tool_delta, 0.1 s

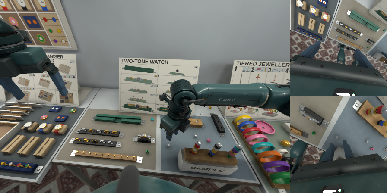R 108 403 247, 2 100 -1, 76 -1 65, 29. L -300 201 257, 0 100 1, 99 0 11, 110. Base. Camera 490, 0 64 77, 100 0 0

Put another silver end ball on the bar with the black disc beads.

R500495530501501495500 L500500500 B500500500
